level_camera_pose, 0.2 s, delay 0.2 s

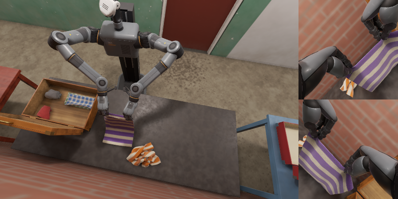R -274 957 300, -4 94 -33, 6 -33 -94, 0, tips 17 39 124, 24 52 125, 6 53 125, -13 48 121. L -123 954 271, -5 94 -33, 37 32 87, 0, tips 15 -39 124, 24 -54 126, 6 -52 126, -13 -48 121. Base. Camera 1999, 2 92 39, 100 -3 0
R431739325496594467506467406000t500500500i500500500m500500500r500500500 L469739318495594467537532587000t500500500i500500500m500500500r500500500 B500500500

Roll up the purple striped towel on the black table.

R431740326496595468506468406000t507542475i498473486m500486493r499501500 L470739319495595468537532587000t508457475i498527486m500515492
